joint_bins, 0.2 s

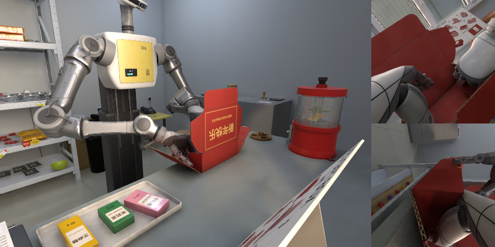R joints 22 40 -53 108 18 -29 -38, 624 -107 822, 78 2 -63, -1 100 1, 0, tips 16 38 135, 23 52 135, 6 53 133, -11 52 130. L joints 21 21 -55 116 -15 -72 55, 567 18 884, 33 -9 -94, -91 23 -34, 104, tips 9 10 133, 25 -111 135, 7 -111 136, -11 -111 131. Torso joints 765. Base. Camera 1114 -642 1165, -68 69 -25, 71 70 0

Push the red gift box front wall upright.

128 128 128 128 128 128 128 0 128 128 129 128 128 128 128 128 128 128 128 128 128 128 128 128 128 128 128 220 128 128 128 128 128 128 128 128 128 128 128 128 128 128 128 128
